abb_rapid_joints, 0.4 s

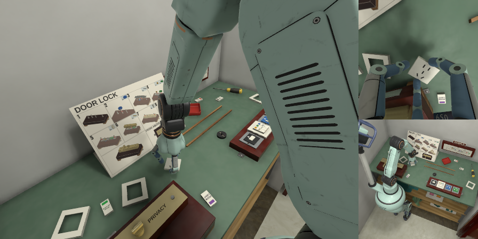R joints 5 20 125 16 23 119, 405 -8 65, 11 9 -99, -74 -66 -14, 48, tips 0 -29 145, 31 15 146, -30 14 146. Torso joints 288. Base. Camera 65 182 547, 65 -48 -60, -63 -77 -6
MoveAbsJ [4.6,20.0,124.8,16.3,23.0,118.9], vmax, fine, tool0;
g_MoveTo 48.4;
Set_thumb [0.0,-28.9,144.8];
Set_index [31.4,14.5,146.1];
Set_middle [-30.2,13.6,146.2];
Set_torso [288.0];
Set_base [0.0,0.0,0.0];

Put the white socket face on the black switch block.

MoveAbsJ [21.2,18.8,125.3,20.6,29.2,82.4], vmax, fine, tool0;
g_MoveTo 33.9;
Set_thumb [0.0,-28.9,144.7];
Set_index [23.2,13.5,144.6];
Set_middle [-23.2,13.6,144.2];
Set_base [-0.1,0.0,0.0];
